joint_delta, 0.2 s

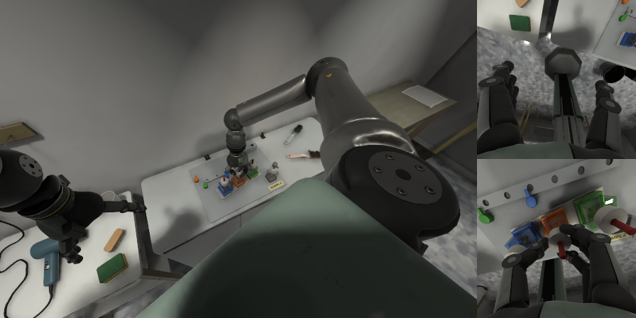R joints 88 53 -120 105 -62 -10 -107, 450 -320 118, -1 -4 -100, -38 -92 4, 30, tips 0 -19 144, 23 14 145, 0 28 148, -23 7 142. L joints 122 33 -107 131 -73 20 -83, 391 124 381, 0 0 -100, 0 -100 0, 126, tips 0 76 145, 23 -74 147, 0 -74 147, -23 -74 147. Torso joints 884. Base. Head -39 53. Camera 113 -47 802, 46 -38 -80, -63 -78 0

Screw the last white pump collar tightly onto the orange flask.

R498501501498500500507485t500527487i500490496m500467488r500497499 B500500500
